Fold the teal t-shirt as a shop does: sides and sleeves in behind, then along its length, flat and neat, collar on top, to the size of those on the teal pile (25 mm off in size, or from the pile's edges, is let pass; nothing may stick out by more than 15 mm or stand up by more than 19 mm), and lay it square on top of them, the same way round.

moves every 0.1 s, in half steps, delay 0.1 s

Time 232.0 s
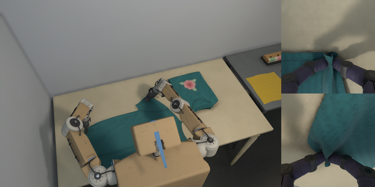C553 R505850501451587512477500403000t500489642i500506641e555780434 L399850435487599496472500596005t500513643i500491642e407758388

Ri500502502 Lt500502502i500496503
Rt500497502i500505503 Lt500503502i500495503
Rt500492502i500510503 Lt500506502i500492503
Rt500489503i500514504 Lt500508502i500490503
Rt500489503i500513503 Lt500508501i500489502
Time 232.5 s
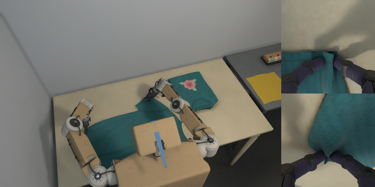C553 R505850501451587512477500403012t500485644i500513644e555780434 L399849435487599496472500596015t500517645i500486645e407758388

Rt500490503i500512503 Lt500507501i500489502
Rt500491502i500511502 Lt500506501i500489502
Rt500492502i500509502 Li500490503
Rt500496501i500504501 Lt500501501i500494502
Rt500508498i500488497 Lt500493498i500508498
Rt500519493i500473489 Lt500483494i500522492
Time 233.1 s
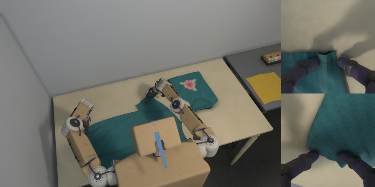C553 R505849501451587512477500403029t500477646i500523646e555779434 L399849435487599496472500596028t500524646i500479645e407758388

Rt500528487i500461479 Lt500474488i500535482
Rt500521491i500472485 Lt500480491i500528486
Rt500511496i500484494 Lt500490497i500514495
Rt500505499i500492498 Lt500496500i500505500
Rt500503500i500496500 Lt500500502i500499502
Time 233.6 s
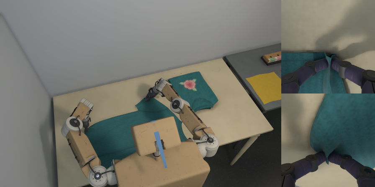C553 R505850501451587512477500403000t500490642i500506642e555780434 L399850435487599496472500596001t500511643i500494642e407758388

Rt500502500i500498500 Li500498502
Rt500500501i500500501 Lt500501501i500498502
Rt500505499i500493498 Lt500497500i500503500
R503500490t500509497i500487495 Lt500496499i500505499
Rt500517492i500477487 Lt500489496i500514494
Rt500522488i500471481 Lt500482491i500523487
Rt500523487i500470480 Lt500480489i500527484
Ri500469480 Lt500476486i500532479
Rt500523487i500468479 Lt500475485i500533477
hold
R503498490
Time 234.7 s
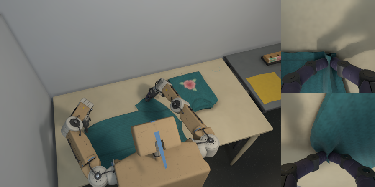C553 R505850501451587512477500403000t500491643i500507643e555780434 L399849435487599496472500596000t500510644i500494644e407758388

R504490485e513484506 L502494494
R508480477500502500500e525466513 L503488490
R511466470 L504480485
R512458464 L503476482
R512458466 L504478485
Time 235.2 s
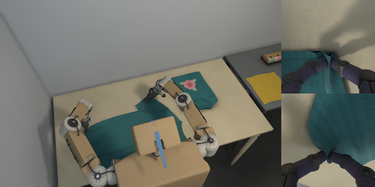C553 R506844497452587513476501403000t500491644i500507643e565771438 L399846433487599497472500596000t500510644i500494644e405755386

R509468474498498499500 L504482487
R507484483
hold
hold
hold
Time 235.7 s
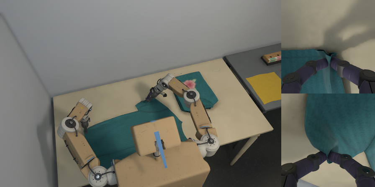C553 R507840494452587512476500403000t500491644i500507643e571768439 L399844432487599496472500596000t500510644i500494644e404754385

hold
hold
R502498492
hold
R504498493
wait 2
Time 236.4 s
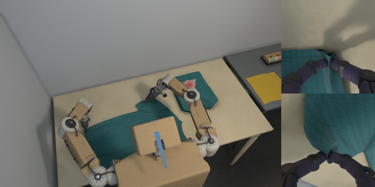C553 R507840494452587512476500403000t500491644i500507643e571768439 L399844432487599496472500596000t500510644i500494644e404754385

hold
R504488487500498500500 L502492494
R506478479500496500500 L502488492
R509470474500494500500 L503486490
R510468472500492500500 L501486490
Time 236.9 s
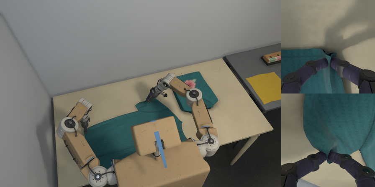C553 R508836491452587511479500402000t500491644i500507643e576766439 L400843431487599496472500596000t500510644i500494644e403752384

R511466468499490498500 L501486488
R510464465499490498500 L504484487
R510462463499490498500 L504484487
R513460460499490498500 L504484487
R514458458499490498500 L502482484
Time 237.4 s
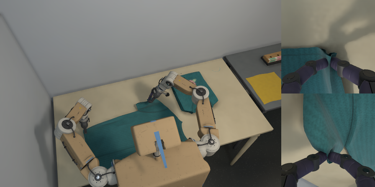C553 R510827482453588506487500401000t500491644i500507643e584760439 L400840428486599496472500596000t500510644i500494644e401750381

R513458454499488498500 L505482483
R514456452499484498500 L505484483
R515454452499482498500 L503482482
R514452452499482498500 L503482480
R514450452499482496500 L506484479
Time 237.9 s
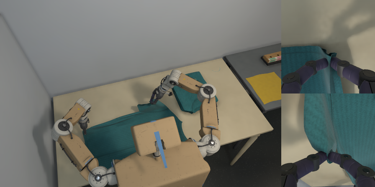C553 R514815470454589500501501400000t500491644i500507643e591754438 L401835424486599496472500596000t500510644i500494644e398747377

R514456452499482496500e505460489 L505484481e502484494
R514460452499482496500e508460488 L505486481e502482492
R515470452499482496500e507468490 L506490479e502486494
R515480452499482498500e509474490 L505494481e500490494
R513492454499482498500 L505496483
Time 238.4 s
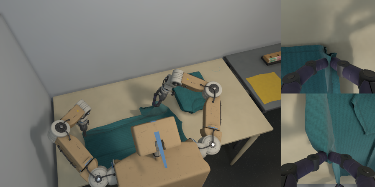C553 R518806457458590493518501402000t500491644i500507643e595744434 L402833419486599496472500596000t500510644i500494644e397743374

R512500456499484498500 L505498483
R512504458499486498500 L504498485
R513508460499486498500 L504498485
R512510464501488498500 L504500485
R508510471500490500500 L506500487
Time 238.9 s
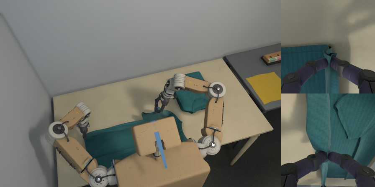C553 R521808446461591488531500405000t500491644i500507643e599745434 L403833416486599496472500596000t500510644i500494644e395743372

R505506483
L501498496
L501498498
hold
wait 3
R500498500
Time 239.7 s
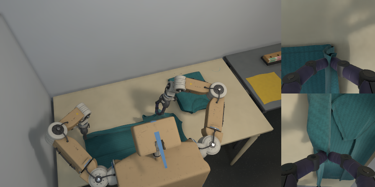C553 R521809444461591487533500406000t500491644i500507643e600746434 L403834415487599496472500596000t500510644i500494644e395743371

hold
hold
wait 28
R505502489500498500500 L502498494
R508506479501496498500 L503500490
R510510472501494498500 L504500487
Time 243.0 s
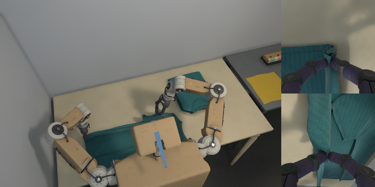C553 R522810443462591486534500406000t500491644i500507643e600746434 L403834414487599496472500596000t500510644i500494644e395743371

R511514468501494498500 L502500486
R512518466500494500500 L502502484
R512520464500492500500 L504504485
R515522463501492498500 L505504483
R514524464501492498500 L505504483
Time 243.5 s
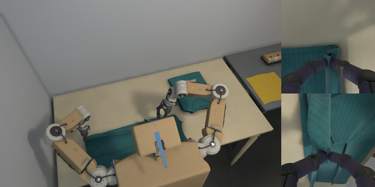C553 R525815435464592485539500408000t500491644i500507643e604749434 L404835411486599496472500596000t500510644i500494644e393744369

R512528464501492498500 L505506483502500501500
R512528464500492500500 L504508485504500501500
R512528466500494500500e506510500 L502508486504500501500
R511528468501494498500e501510502 L504506487504500501500
R510528472501494498500e501516504 L504506487
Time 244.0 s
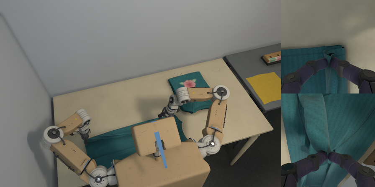C553 R528824426466592483545500411000t500491644i500507643e606753434 L405838407486599499472497596000t500510644i500494644e390745366

R509526476500494500500e501516502 L503506488502500501500
R508522479500496500500 L503506490502500501500
R507518481 L503504490502500501500
R505508489500498500500 L502502492502500501500
hold
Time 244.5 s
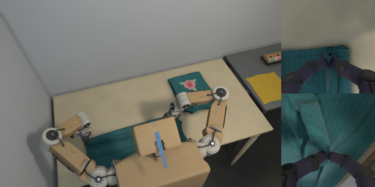C553 R530830421467593482548500412000t500491644i500507643e606756434 L405840405485599501472495596000t500510644i500494644e389746365

hold
R501498498
hold
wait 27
R502504494 L503500497504500501500
R503510488502498501500 L504504495506500502500
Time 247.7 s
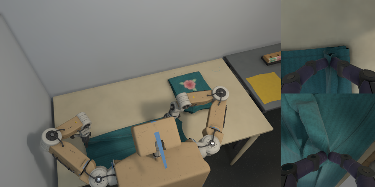C553 R530831420467593482549500413000t500491643i500507643e606756435 L405840405485599502472494596000t500510644i500494643e389746365

R504516485502496501500 L502506492508500502500
R505520483502496501500 L503508488510500503500
R503524480502496501500 L503510488512500503500
R505528476503494503500 L505510489512500503500
R504528478503494503500 L505510489513500504500
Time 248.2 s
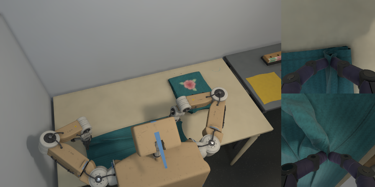C553 R530837416467593482552503415000t500491643i500507643e606761435 L406843403482598511472485595000t500510644i500494643e386749362

R504528478505496504500 L505510489513500504500
R503524480505496504500 L505508491512500503500i500533478
R503522482505496504500 L504508493510500503500
R502520486505496504500 L502506492508500502500
R501514488 L502502492508500502500
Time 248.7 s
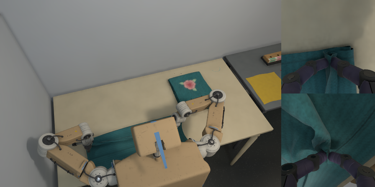C553 R531844411465592485556508417000t500491644i500507643e606766436 L407846401480596520473474593000t500510644i500494643e385751360

R502506492 L503500497
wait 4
Rt500519490i500473484 Lt500476486i500530480
Rt500513494i500481491 Lt500486493i500518491
R501498496t500511495i500484492 L501496496t500503500i500495501
R502498494499500498500t500503498i500494497 L502496494t500510501i500486503
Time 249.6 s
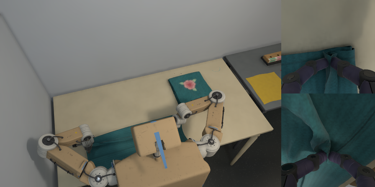C553 R531845410464592485556508417000t500491644i500507644e606767436 L407846401479595522473472592000t500511645i500494644e384752360

R502496492497500497500t500490501i500510502 L503498490t500515502i500481503
R503494490495500496500t500481502i500520503 L503496488498500499500t500515501i500481502
R505492489493500496500t500484502i500518503 L506494485494500498500i500489501e503490503
R506488487493500496500t500483501i500520501 L507490481492500498500t500508500i500490500
R506484485491500493500t500493500i500509500 L506486479490500497500t500507500i500493500
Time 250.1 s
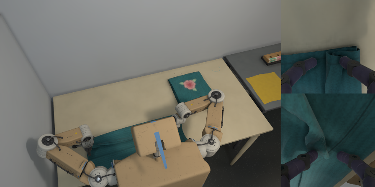C553 R532844408468593480556502417037t500472646i500526646e604766436 L408845398480596519473476593040t500529646i500472647e384750360

R504480485490502491500t500490500i500511500 L506482479488500497500
R505474489493504490500 L505478483488500497500
R506472493494504490500t500496500 L504480487490500497500
R509468496494506490500 L503480490490500497500
R511462499493510488500 L503478490490500497500
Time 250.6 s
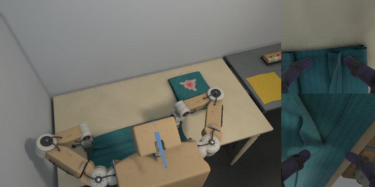C553 R534838406475594475552492415057t500463646i500536646e602760437 L409841393483598510472486595050t500534646i500467647e385747358

R516456500494510486500t500501500 L505472491488500497500
R522454504499508489500 L505468491487500496500
R524454509502508494500t500502500i500497500 L505466491488500499500
R531456515502508494500t500506500i500491499 L504464493492500500500
R536456519502506494500t500502500i500497500 L506464493494500498500e512472495
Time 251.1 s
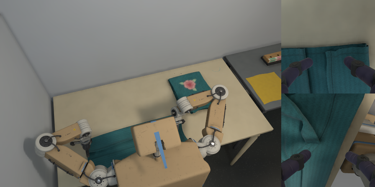C553 R540826408481595476544486411052t500465646i500534646e606751433 L409833391485599500472496596050t500534646i500467647e386742357

R540458522502506492500i500501500e534468476 L508464494e516464494
R539462523502508494500i500502500 L507466496496500499500e516466496
R539470525502508494500i500501500 L507468496
R535478524502504494500e522476479 L507472498496500499500
R529482523502504494500t500501500e516472480 L506476500
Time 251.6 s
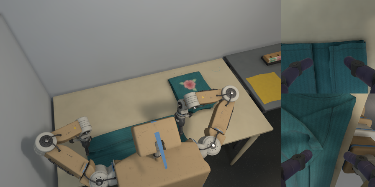C553 R550817415484596479538486408051t500466646i500533646e615744427 L411825390487599497472499596050t500534646i500467647e389735355

R521486514e511478484 L504484499
R510492507
hold
hold
hold
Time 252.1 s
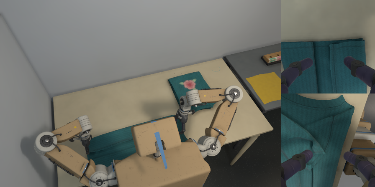C553 R552816417485597479536486408050t500467646i500533646e617741425 L412823391487599497472500596050t500534646i500467647e390734355

hold
R490502499502502501500t500502500i500498500
R479508502501506502500t500505499i500493499
R467514505501508502500t500504500i500496500
R463516506503508503500t500504501i500496501
R456520508503508505500t500504501i500496501
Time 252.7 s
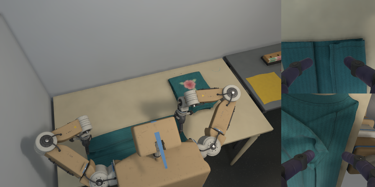C553 R547818419484597481532487406041t500471645i500529646e612742428 L412823391487599497472500596050t500534646i500467647e390734355

R452526507503510505500t500509500i500490500
R451530505505510505500t500506500i500495500
R451532505505510505500t500510500i500490500
R449536504504512507500t500505500i500495500
R450538501504514507500t500505500i500490500
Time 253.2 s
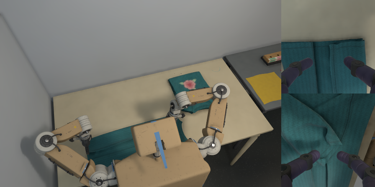C553 R533827421478596485524490403021t500482646i500520647e600748434 L412823391487599497472500596050t500534646i500467647e390733355

R451538499502512507500t500505500i500495500
R451540497502512507500t500505500i500495500e456526515
R454540495502512507500t500504499i500495498
R460540495501510504500t500509496i500485494
R474536495501506504500t500502500i500497500
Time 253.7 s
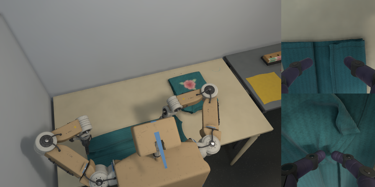C553 R520838421472595489514493401005t500488646i500511646e589755438 L412823391487599497472500596050t500534646i500467647e390734355

R490532493501506504500t500505498i500493497
R507526490t500497501i500504502
R516520486t500505498i500493497
R521510485t500498501i500504502
R521502485498500499500t500503499i500496498
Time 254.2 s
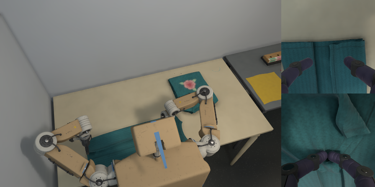C553 R519846418470595490511493401000t500492645i500506644e589761439 L412823391487599497472500596050t500534646i500467647e390734355

R521498485496500499500t500508497i500489495
R523498486496500501500t500499501i500502501
R525498484496500501500i500504502
R526498482i500504502
R524498482496500499500
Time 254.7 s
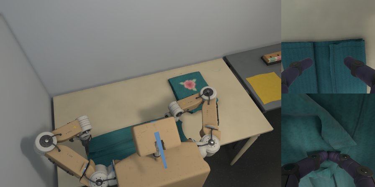C553 R525846415470594487511490401001t500491646i500508646e595762438 L412823391487599497472500596050t500534646i500467647e390734355

R524498482496500499500
R525498484496500499500
R525498484496500499500
R524498482496500499500
R524498482496498499500
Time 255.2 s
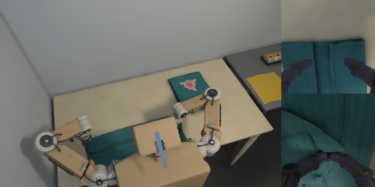C553 R531846410471594484510487401002t500490646i500509646e601762437 L412823391487599497472500596050t500534646i500467647e390734355

R523500484496500501500
R521500483496500501500
R521498485496500499500
R520496487
R518490486496498499500
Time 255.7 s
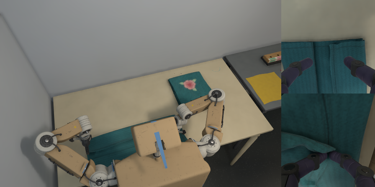C553 R537847406471594481510483402002t500490646i500509646e606763435 L412823391487599497472500596050t500534646i500467647e390734355

R520482487494494500500t500499500i500501500e522484489
R522474489492494498500
R524468494495494496500t500496500i500504500
R527462501499492496500i500504500
R527456508501490496500t500494500i500506500
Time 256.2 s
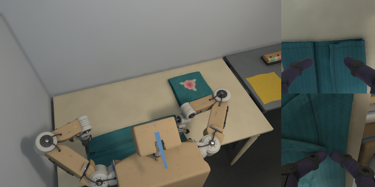C553 R543841404473593475515479403007t500488646i500511646e613757432 L412823391487599497472500596050t500534646i500467647e390734355

R526452511504490495500t500495500i500505500
R525450513504490493500t500495500i500506500
R522450517504490493500t500495500i500505500
R521450521504490495500t500495500i500506500
R519454522504492495500t500496500
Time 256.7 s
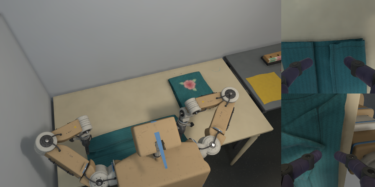C553 R550828408480595477523481404022t500480646i500519646e618748427 L412823391487599497472500596050t500534646i500467647e390734355

R514458525502494494500t500496500i500505500
R510462524501494496500
R507470519503494497500
R506482510
hold
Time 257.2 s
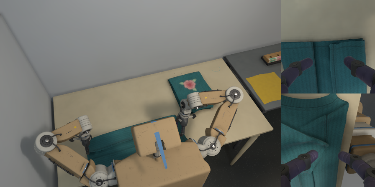C553 R553818415484596478527483405032t500475646i500524646e618743425 L412823391487599497472500596050t500534646i500467647e390734355

hold
hold
hold
R494498507500496500500t500499500 L512496501500496500500
R486500513502492501500i500501500 L524496503500492500500t500499500i500501500
R483500518504488499500t500499500e470488512 L531496507501490498500i500501500
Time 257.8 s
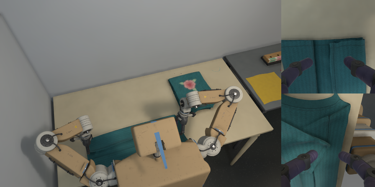C553 R552818416485596478530483406034t500474646i500525646e616743426 L414823391487599496469499595050t500534646i500467647e391733357

R480500519506486500500t500499500i500502500e468486512 L538496506501488498500i500501500
R475498522508486500500t500499500 L542494507501486498500i500499500
R475500524508484500500t500498500i500502500 L545494509501484496500i500500501
R471502529508482500500 L551494510501482496500i500500501
R469502531508480500500t500498500i500502500 L555496511501482496500t500499500i500502500
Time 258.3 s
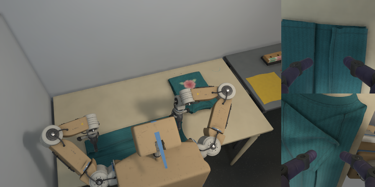C553 R545819424489598482544489411038t500472646i500527647e606740429 L426822394489599495457500590049t500533646i500467647e397731364

R466502532510478501500 L558496514503480497500i500501499
R464504531511478499500t500498500i500502500 L563496513503478497500
R462504531511478499500 L563496513501478496500e538492534
R460504532510476501500t500498500i500502500 L565496514502478494500
R457504534512474501500t500498500i500502500 L568496515504478495500
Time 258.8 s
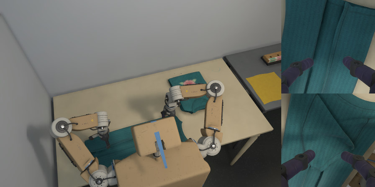C553 R535821433493599488562495422043t500470646i500529647e592739432 L443822399493600495439499579047t500532646i500468646e407729373

R457506534512476501500 L567498515503478497500
R458506532511476499500 L566498516503476497500
R458506532509474498500 L566500516503474497500
R458508532506476500500 L565502514503474497500
R456508529504476499500 L565504514503476497500
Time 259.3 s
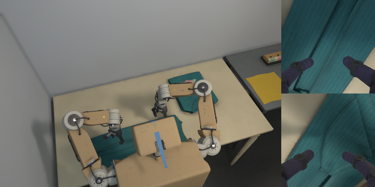C553 R523823443496600494579500439045t500469646i500531647e577738433 L461822403496600497422499563047t500532646i500468646e419730383

R457508527504476499500 L564506516503476497500e549506526
R457508527506478500500 L560508515503476497500
R460510524506480500500 L557510512503476497500
R462510523504480499500 L555512511503478497500
R465508519504480499500 L551512512502480499500
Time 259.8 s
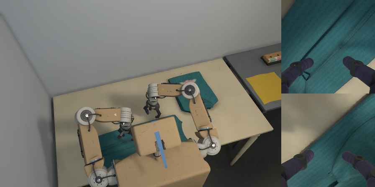C553 R512826451498600497590500457045t500469646i500531647e561740430 L477825408499600498410500544047t500532646i500468646e432733390

R468508516504482499500 L545512510502482499500
R471508515504484499500 L541510509502484499500
R473506513504486499500 L538510506502486499500
R476504510504490499500 L532508505502486499500
R481504509502492499500 L526506505502488499500
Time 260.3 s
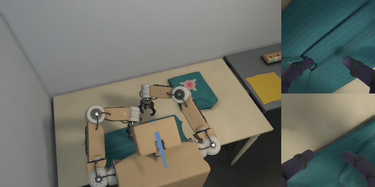C553 R504829455500600499595500470045t500469646i500531647e550743427 L488829411499600499405500530047t500532646i500468646e442737393

R491502504502494501500 L514502502
hold
hold
hold
hold
hold
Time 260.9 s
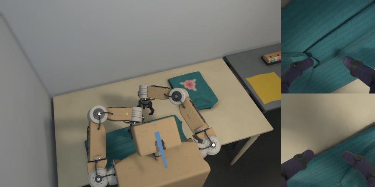C553 R502830456500600500596500472045t500469646i500531647e548744426 L490829411500600500404500528047t500532646i500468646e443737394

L498498499
hold
hold
hold
B498504505
B492515518
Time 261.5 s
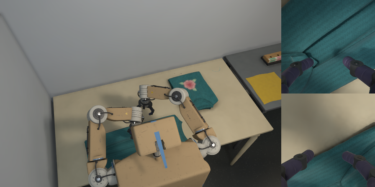C553 R502830456500600500596500473045t500469646i500531647e547744426 L489829411500600500404500527047t500532646i500468646e442737393

B486527533
B482533542
B482533543
B487526533
B494512517
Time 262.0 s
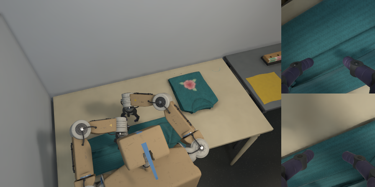C553 R473829439500600501599500486045t500469646i500531647e523744417 L466829393500600500401500514047t500532646i500468646e423737370

L508500506 B499506513
B502508522
B503512537
B503516551
B504520561
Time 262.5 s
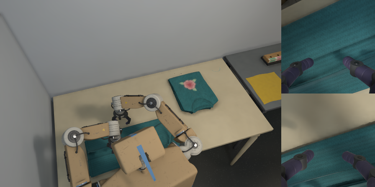C553 R456830434500600500600500497045t500469646i500531647e507744416 L454830388500600500400500503047t500532646i500468646e413738358

R500496496 B505522566
B505522569
B504521565
B504519559
B504515548
